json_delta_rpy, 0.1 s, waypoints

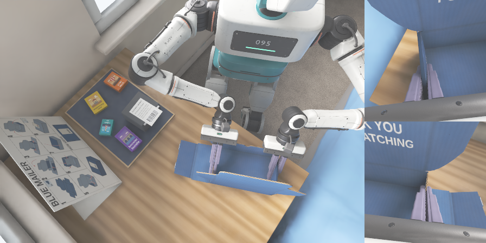R 552 -81 48, 81 2 -58, 2 -100 -1, 2. L 525 144 24, 62 2 -79, 1 -100 -2, 9. Base. Camera 712 -121 932, -35 -12 -93, -21 98 -5

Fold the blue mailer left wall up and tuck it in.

{"right": {"position": {"x": -0.4, "y": -3.3, "z": -7.6}, "rotation": {"roll": -0.9, "pitch": 1.0, "yaw": -0.4}, "grip": 0.00}, "left": {"position": {"x": 0.5, "y": -2.0, "z": -0.2}, "rotation": {"roll": 0.1, "pitch": 0.1, "yaw": 0.3}, "grip": 0.06}, "base": {"forward": -0.5, "left": 0.0, "turn_left": 0.0}}
